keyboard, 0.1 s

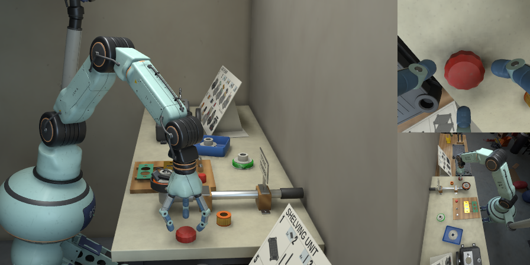R -40 623 1087, 0 100 0, 86 0 50, 69, tips 0 -42 147, 37 21 147, -37 21 147. Base. Camera 673, 0 32 95, 100 1 0

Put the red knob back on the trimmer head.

> f8 x2 thumb 0 3 1 index -3 -2 0 middle 3 -1 0
